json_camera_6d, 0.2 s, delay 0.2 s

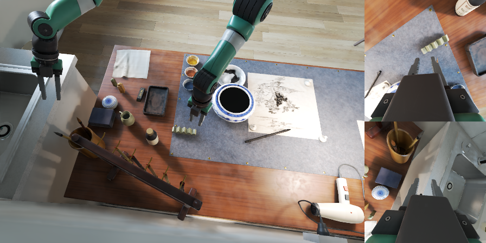R -469 -91 718, -28 76 59, -90 0 -43, 32. L 57 -3 831, -6 50 86, -85 -47 22, 30. Base. Camera 868, 1 -40 -91
{"right": {"position": [-0.469, -0.091, 0.718], "rotation": [0.325, 0.653, -0.684, -0.903, 0.000, -0.429], "gripper": 0.032}, "left": {"position": [0.057, -0.003, 0.831], "rotation": [-0.517, 0.725, -0.454, -0.854, -0.474, 0.216], "gripper": 0.030}, "base": [0.000, 0.000, 0.000]}

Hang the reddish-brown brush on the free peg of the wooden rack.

{"right": {"position": [-0.438, -0.098, 0.691], "rotation": [0.573, 0.534, -0.621, -0.767, 0.084, -0.636], "gripper": 0.032}, "left": {"position": [0.073, -0.088, 0.884], "rotation": [-0.590, 0.696, -0.408, -0.803, -0.557, 0.211], "gripper": 0.030}, "base": [0.000, 0.000, 0.000]}
